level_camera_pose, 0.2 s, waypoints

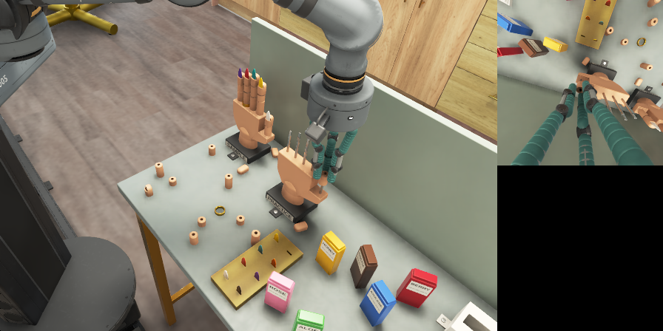R 173 520 505, 5 100 -1, -98 5 -18, 16. Base. Camera 682, 3 71 70, 100 -4 0
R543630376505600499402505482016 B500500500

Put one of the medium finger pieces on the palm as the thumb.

R543631376506600499402505482011
